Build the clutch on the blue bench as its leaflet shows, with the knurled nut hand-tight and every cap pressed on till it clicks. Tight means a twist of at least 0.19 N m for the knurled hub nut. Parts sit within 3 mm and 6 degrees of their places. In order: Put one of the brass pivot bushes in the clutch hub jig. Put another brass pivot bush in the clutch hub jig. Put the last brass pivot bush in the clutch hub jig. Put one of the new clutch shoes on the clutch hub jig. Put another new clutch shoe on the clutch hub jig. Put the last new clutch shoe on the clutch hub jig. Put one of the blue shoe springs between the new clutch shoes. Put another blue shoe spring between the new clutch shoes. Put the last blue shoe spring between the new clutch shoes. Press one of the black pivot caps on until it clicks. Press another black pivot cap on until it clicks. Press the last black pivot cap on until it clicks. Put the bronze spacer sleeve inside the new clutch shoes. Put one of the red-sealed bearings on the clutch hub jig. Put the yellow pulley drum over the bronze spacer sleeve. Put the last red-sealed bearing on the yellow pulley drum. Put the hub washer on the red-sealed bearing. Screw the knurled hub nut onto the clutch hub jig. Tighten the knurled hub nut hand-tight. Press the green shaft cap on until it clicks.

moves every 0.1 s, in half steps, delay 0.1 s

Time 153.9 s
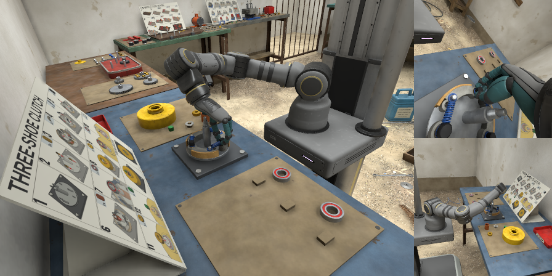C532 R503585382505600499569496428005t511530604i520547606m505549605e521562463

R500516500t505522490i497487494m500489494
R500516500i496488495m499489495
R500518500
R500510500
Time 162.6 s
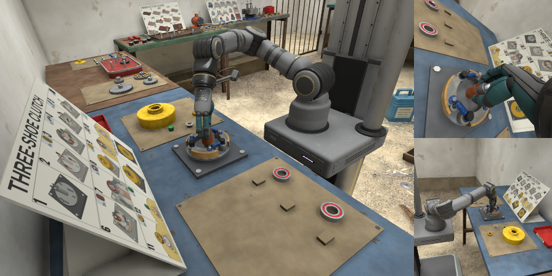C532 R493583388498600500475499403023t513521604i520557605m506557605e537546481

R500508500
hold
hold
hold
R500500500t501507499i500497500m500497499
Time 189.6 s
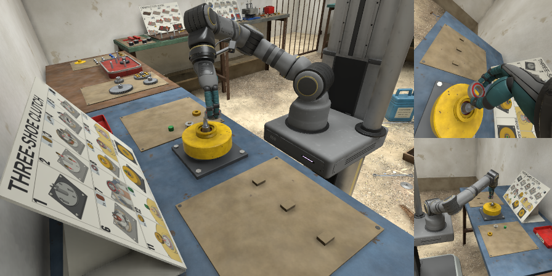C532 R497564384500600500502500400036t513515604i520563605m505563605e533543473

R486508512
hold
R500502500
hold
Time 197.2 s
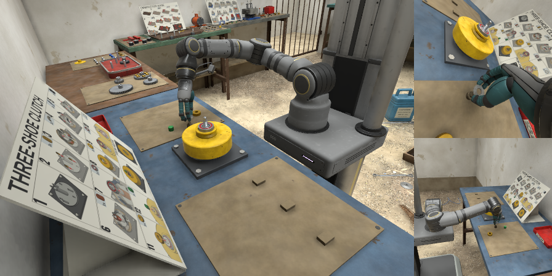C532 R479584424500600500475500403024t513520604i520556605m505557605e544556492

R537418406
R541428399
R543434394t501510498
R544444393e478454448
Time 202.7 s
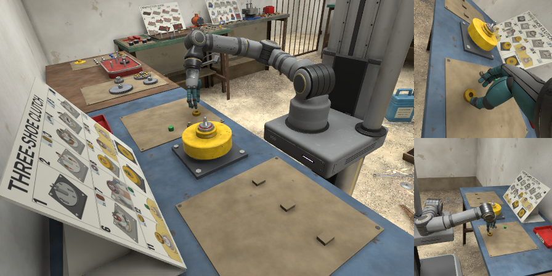C532 R483587448501600500475500403037t513515604i520564606m505564605e556562501

R496530502e502524504
R497542500
R499540499
R499532499
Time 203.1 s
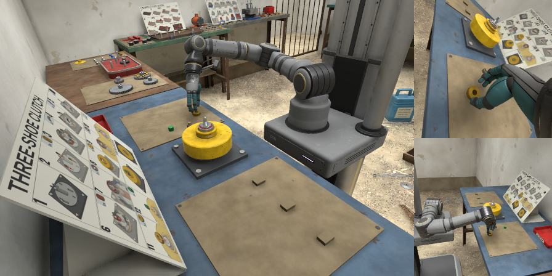C532 R483592448500600500475500403037t513515604i520564606m505564605e556565501

R500520500
R500510500
hold
hold
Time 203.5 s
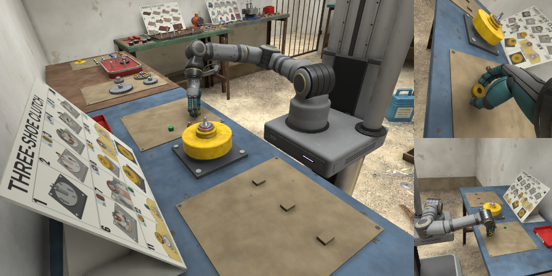C532 R483596448501600500475500403037t513515604i520564606m505564605e557567501

hold
Rt500505500i500494500m500495500
hold
R499502499t500505500i500494500m500495500
Rt500504500i500494500m500495500
Rt499500500i500498500m500499500
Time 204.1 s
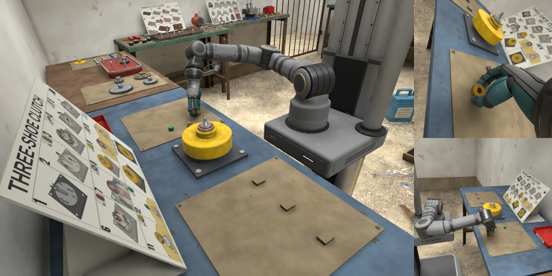C532 R483596448500600500475500403028t513518604i520558606m505559605e557567501

R500500500t500506499i499496499m500498499
Rt501513497i499494498m500495498
Rt502517496i499492498m500493498
hold
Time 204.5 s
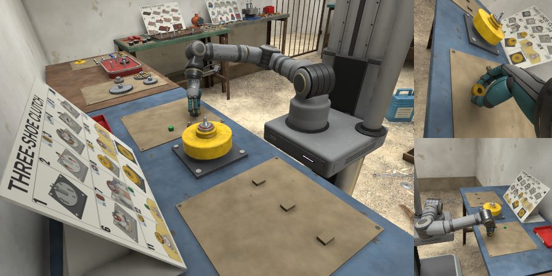C532 R483596448500600500475500403026t513519604i520557605m505558605e557567501

R499496499t501516496i499491498m500492498
R500484494500498500500
R501464484500494500500
R506446464500486500500t502516496
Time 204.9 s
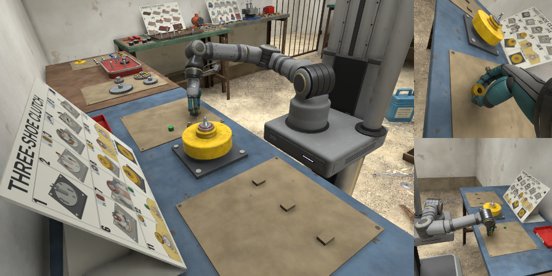C532 R483595448500600500476500403025t512520604i521557606m506558605e557567501

R510436438500478500500
R514434416500470500500
R516436402500464500500e442474462
R519438396500462500500e437476453
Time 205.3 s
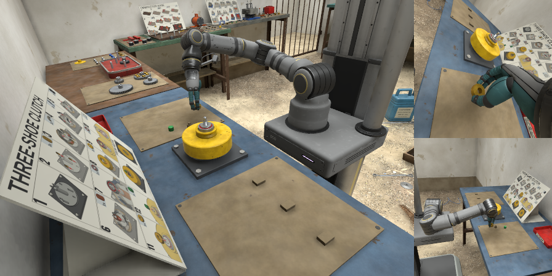C532 R485582434500600500493500400025t513520604i521557606m506558605e549560496

R517440395500460500500
R519442393500458500500
R519442393499458501500
R519442393499458501500
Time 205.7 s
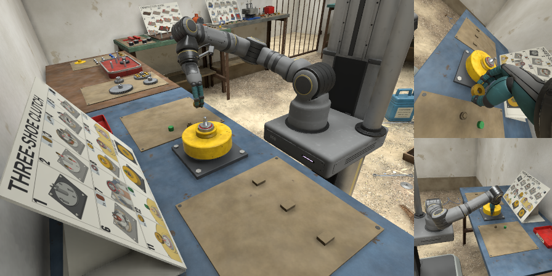C532 R488573418500600501515500401025t513520604i521557606m506558605e540556488

R519444393499460501500
R519452393500462500500e447476408
R519464393500466500500
R518484409500470500500
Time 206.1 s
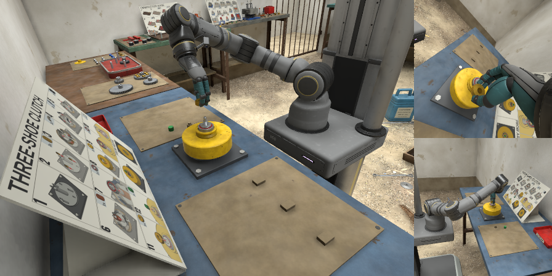C532 R491563399500600500539500408025t513520604i521557606m506558605e530550474

R513512437499478499500
R508526466499486499500
R501524487
hold
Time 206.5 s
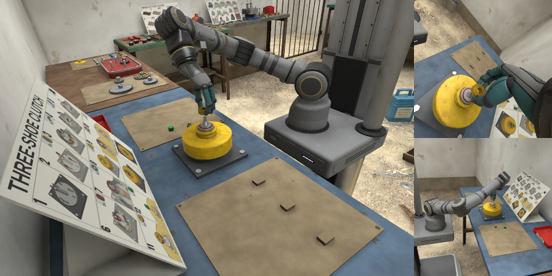C532 R493565388501600500551500414025t513520604i521557606m506558605e524550463

hold
R500500500
Rt503517495
hold
hold
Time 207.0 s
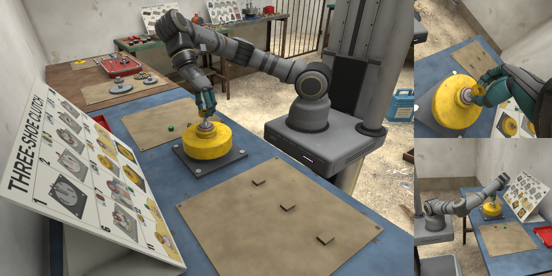C532 R493566388500600500551500414025t513520604i521557606m506558605e524551463

R500510500499500501500
R500520500
R499522501499500501500
R500518500
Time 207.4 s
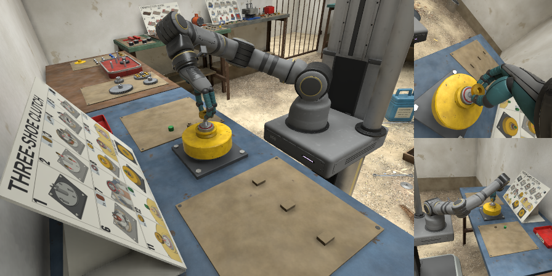C532 R493568388500600499551500414025t514520604i521557606m506558605e524551464

R500512500
R500510500
R499510501
R499508501
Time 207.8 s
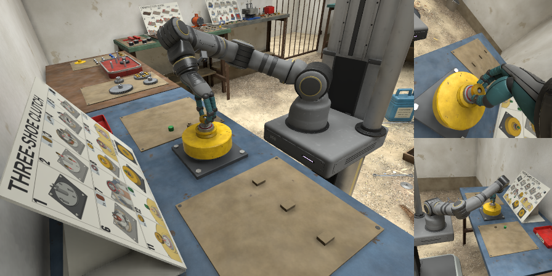C532 R493571388500600499551499414025t514520604i521557606m506558605e524553465

R500504500
R500502500
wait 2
R500502500501528499500t501516496m499492497e509498520
R500502500501558499500
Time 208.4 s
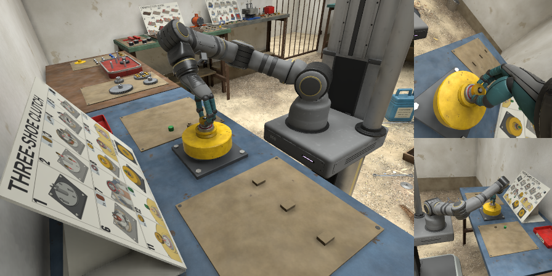C532 R493572388500600499550499413025t514520604i521557606m506558605e525553466

R500500500503592500500
R499500499500614500500e568444571
R499500499500628500500
R500500500497634500500e600394532
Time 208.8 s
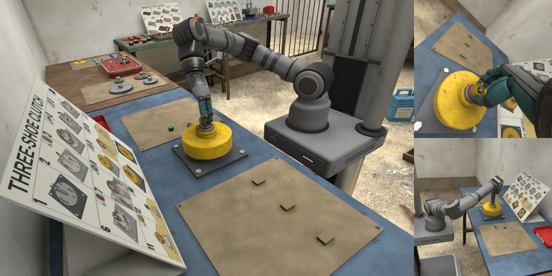C532 R493571388500600501506501400025t513520604i521557606m505558605e531548475

R500500500499636501500
R500500500499636501500e613366451
R500502500499634501500
R499502499499634501500
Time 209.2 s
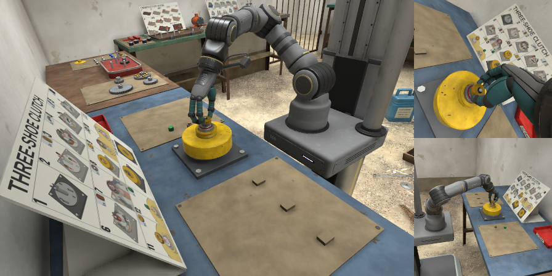C532 R493572388500600501423501436025t513520604i521557606m505558605e554521471

R499502499500632500500
R499504499500628500500
R500502500501606501500e564464351
R500498500500578503500
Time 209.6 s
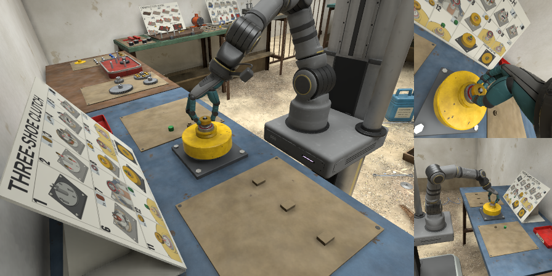C532 R493572388501600500400501500024t513520604i521557606m505557605e566510451

R500496500500558503500
R500498500499550501500
R500500500501548501500
R500500500501556501500
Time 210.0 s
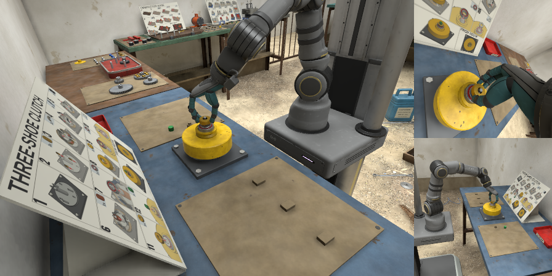C532 R493572388500600499409501542024t512520604i521557606m505558605e566509440

R500500500500584500500
R499500501500610500500
R499500501501628499500
R500500500503628500500e432556424
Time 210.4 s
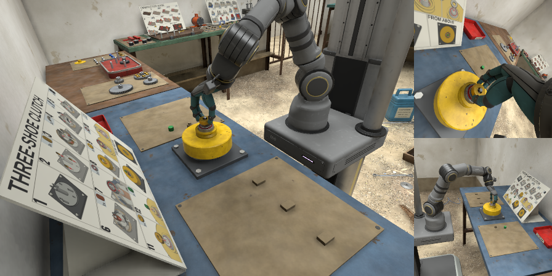C532 R493572388500600499438501579025t513520604i521557606m505558605e552515436

R500500500503612500500e459546427
R500500500503586500500e483532440
R500500500500550500500t503516496i498490497
hold
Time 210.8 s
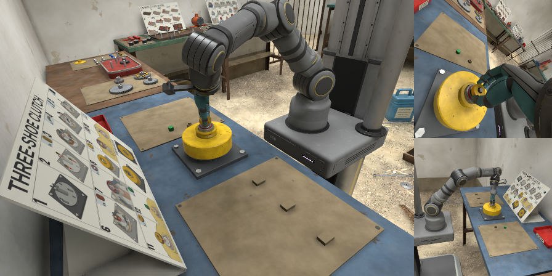C532 R493572388500600500504500600024t513520604i521557606m505558605e543523423

hold
hold
R500500500500498500500t503514497i498491498m500493498
R499500501500492500500t501506499i499496499m500497499e511492497
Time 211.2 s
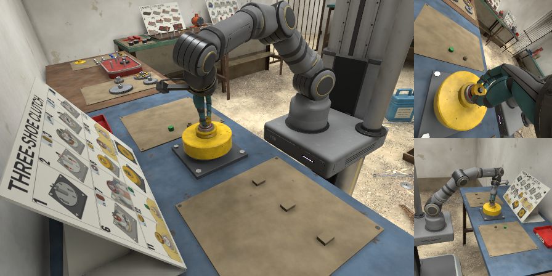C532 R493572388500600500513500599024t513520604i521557606m505558605e542524421

R499500501500476500500t500499500i500501500m500501500e524484498
R499500501500456500500
R499500501500422500500t499498500i500501500m500502500
R499498501500392500500t499498500i500502500m500502500
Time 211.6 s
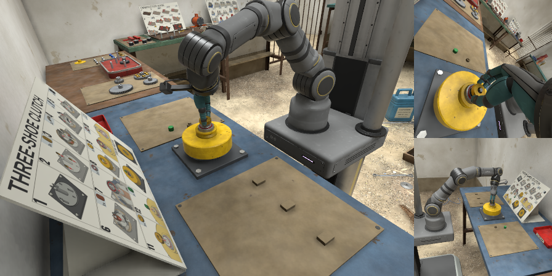C532 R493572388500600500500500600028t514519604i521559606m505559605e546522422

R500498500500370500500t500496500i500504500m500504500
R500498500500364500500t500497500m500503500
R501500499500362500500t500499500i500504500
R501500499500364500500i500502500
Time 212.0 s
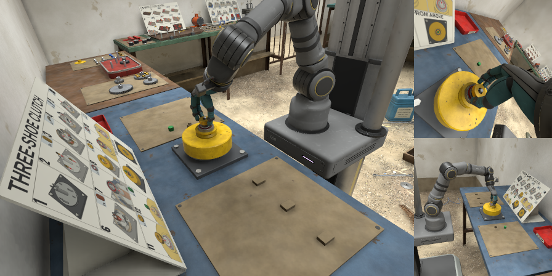C532 R493572388500600500434501575034t513515604i521562606m505563605e561512430

R500498500500370500500
R499498501499378501500i499500500
R499498501497386503500m501500500
R497496500497394503500
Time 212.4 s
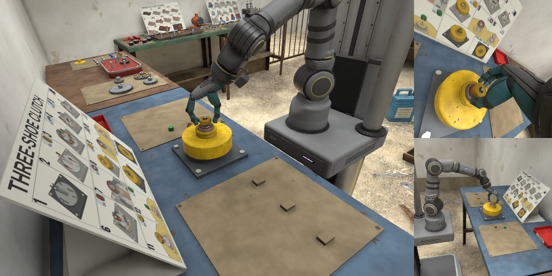C532 R494572387502600501400502503035t513515604i521564606m505563605e579508436

R496494502496398502500
R494496500497396500500
R496498499497392500500
R497498497497386500500
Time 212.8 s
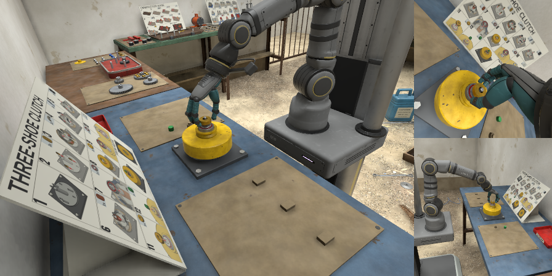C532 R494572388500600501418501442035t513516604i520564606m506563605e581507438

R499498499497376500500
R499498499499368499500
R499498499497362497500e382528490
R497500500497360497500
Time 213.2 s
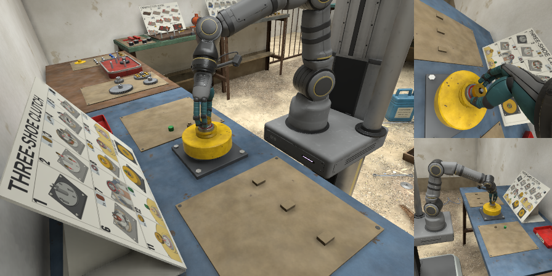C532 R494572388499600501479501402035t513516604i520564606m506563605e569509437

R499500501497360497500
R499500501500370497500
R499500501500390497500
R499500501500422497500
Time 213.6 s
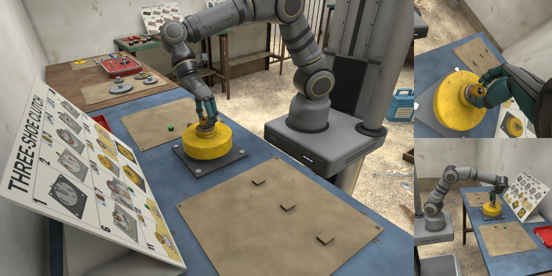C532 R493572387499600500559501419035t513515604i520564606m506563605e548517435

R500500503500456497500
hold
hold
hold
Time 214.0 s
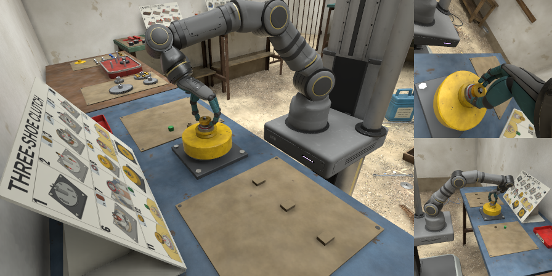C532 R493572388500600500584500445035t513516604i520564606m506563605e541522432

Rt500502500i500496499m500498500
Rt500505500i500494499m500495500
Ri500494500
Rt499500500i500496500m500495500
Ri500496500m500495500
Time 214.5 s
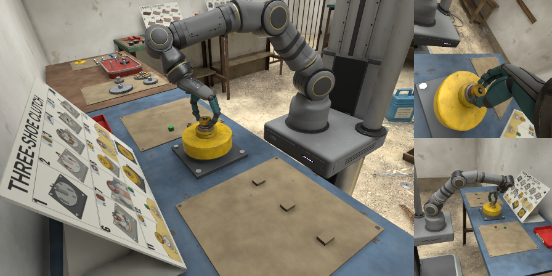C532 R493572388500600500584500445028t513518605i520559605m506559605e541522432

Rt500503500i500499500m500499500
Rt501511498i500497499m499497499
Rt501517496i499495498m499495497
R500500500500504500500t501518495i499493498m499493497
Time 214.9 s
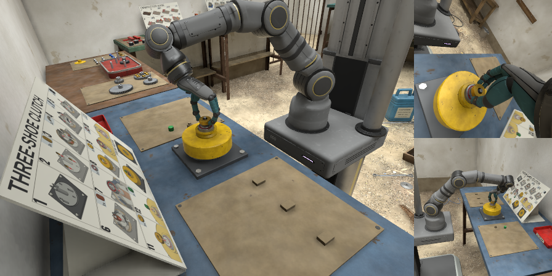C532 R494572388500600500584500445027t513518605i520557605m506558606e541522432

R500500500500524500500i499492498m500492497
R500498497500552500500
R500498497500590500500
R500498497500618500500t502517496
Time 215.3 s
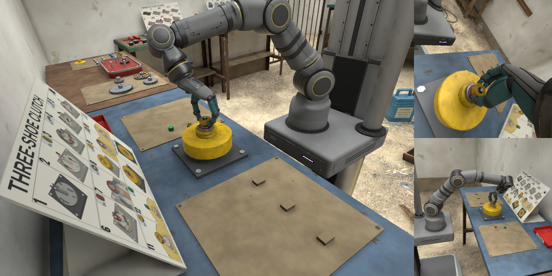C532 R493572388500600500576500434025t512519604i520557605m505557605e543520433

R499498499500636500500
R499498499499642501500
R500500500499642501500
R500500500500642500500
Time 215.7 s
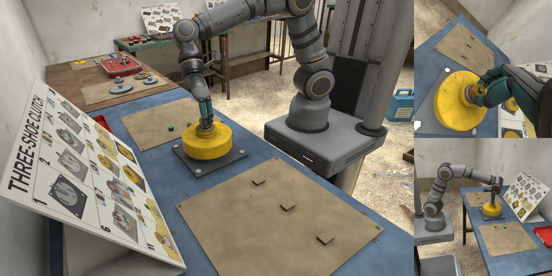C532 R493572387500600501508501400025t513519604i520556605m505556605e561511437

R499500501500630500500
R499498501499616501500
R499498499500606503500
R499500499501602501500
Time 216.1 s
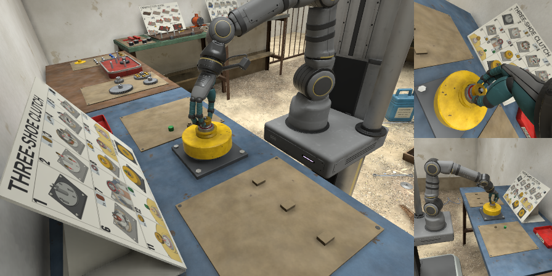C532 R493572388501600500427501432025t512520604i520557605m505558605e581507438

R499500499501600501500
R499500499501604501500
R499500499501612501500
R497500500501620501500
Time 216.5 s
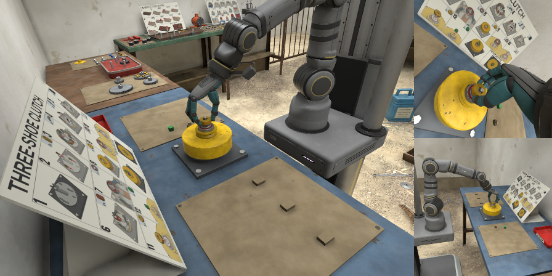C532 R493572388501600500402501480025t512520604i520557605m505558605e582507437

R497500500501630501500t505515496i498491498
R497498500503638503500e373528473
R497498500503642503500
R499500501503640500500
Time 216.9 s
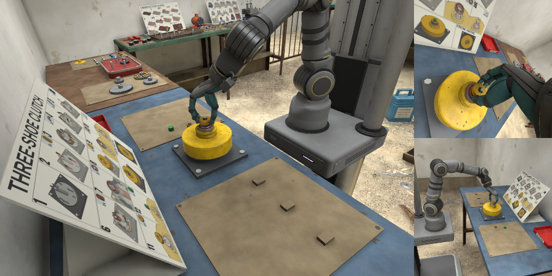C532 R493572388501600499416501554025t513520604i520558605m505558605e567509434

R499500501503622500500
R499500501504598498500
R499500501503560500500
hold
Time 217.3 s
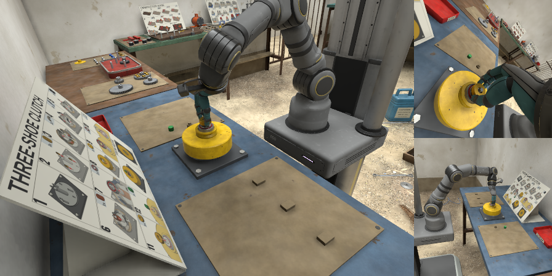C532 R493572388500600499477501597025t514520604i520558605m505558605e549518425

hold
R499500501501502499500t501516496
hold
hold
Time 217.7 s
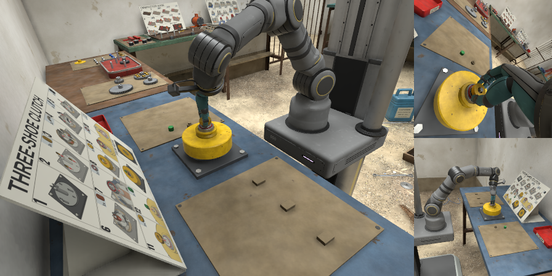C532 R493572388500600500489500599025t514520604i520557605m505557605e547520424

hold
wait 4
R499500501500498500500t500508498i500495499m500496499
R499500501500494500500t500501500i500500501m500499500
R499500501500478500500t500499500i500501500m500501500
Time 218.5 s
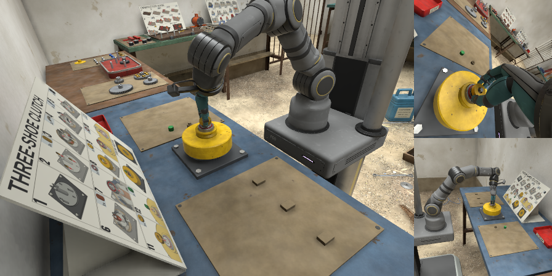C532 R493572388500600500488500599026t513519604i520558606m505558605e547520424

R497500500500456500500t500499500i500502500m500502500
R497500500500424500500t500498500i500502500m500502500e546464539
R499498501500396500500t500498500i500503500m500503500
R500498500500378500500t500496500i500503500m500503500
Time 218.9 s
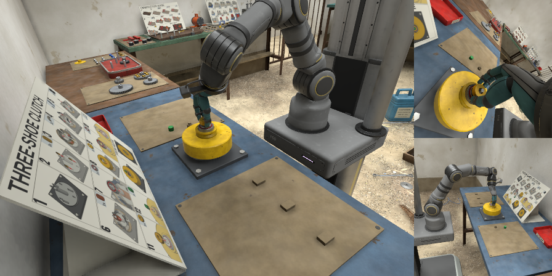C532 R493573388500600500450500586031t514516605i520560606m505560605e554514429

R501498501500372500500
R500500500500370500500t500499500i500502500
R503500500500372500500m500501500
R500498500500378500500t499501500
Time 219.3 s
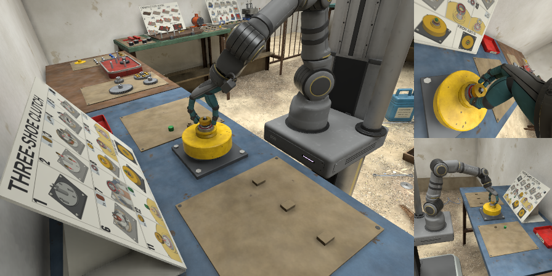C532 R493573388501600500406501534036t513514605i520563606m505563605e570508435

R499496501497388500500
R496496502496394502500
R496496499496398502500
R496496499497400503500
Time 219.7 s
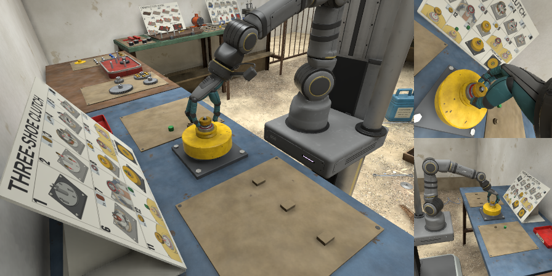C532 R494573388501600501406501465035t513515605i520563606m505563605e583507436

R496496499497394500500
R497496500497384500500
R499498499499376499500
R497498497497372500500
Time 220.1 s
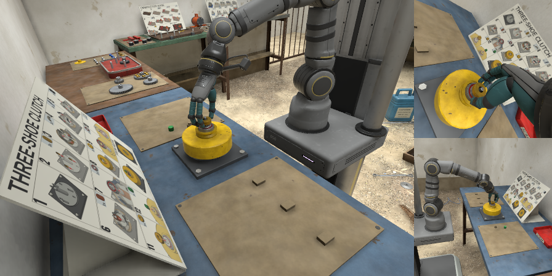C532 R493573388500600502448501415035t513515605i520563606m505563605e577507438

R499498499497370497500
R499498499497368497500
R500500500498368496500
R499500501500370497500
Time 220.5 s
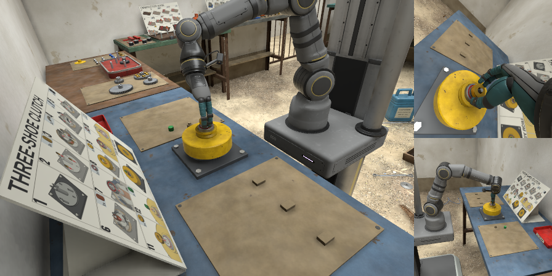C532 R493572388499600500525501403035t513515605i520563606m505563605e560511437

R500500503500384497500
R500500503500404497500
R500500503500436497500
R499500501
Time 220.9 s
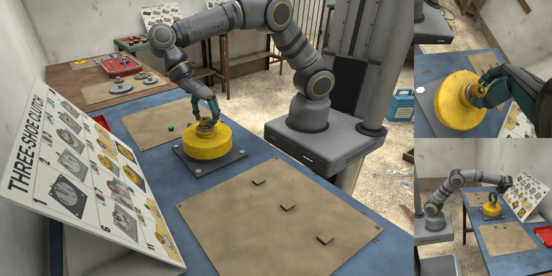C532 R493572388500600500580500440035t513515605i520563606m505563605e543520433

R500500500500490500500
hold
hold
hold
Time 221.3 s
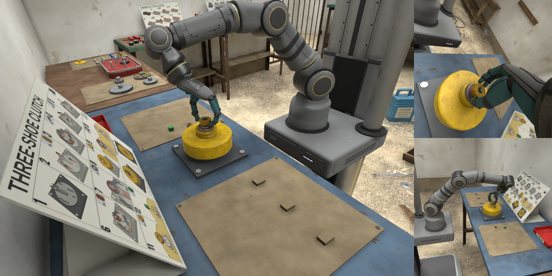C532 R493572388500600500585500447035t513515605i520563606m505563605e540523432

hold
Rt500505500i500494500m500495500
Rt500506500
Ri500493500m500495500
Rt500500499i500493500m500495500
R500500500500510500500t500503499i500497499m500498499
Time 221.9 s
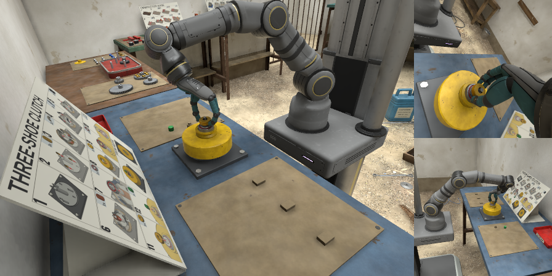C532 R493572388500600500585500447028t513518605i520558606m505559606e540523432

R499500501500534500500t501510498i499495498m500496498
R499500501500566500500t501517496i499493497m500495497
R500498500500596500500t502518496i499492498m500494498
R499498499500616500500i499491498m500493498
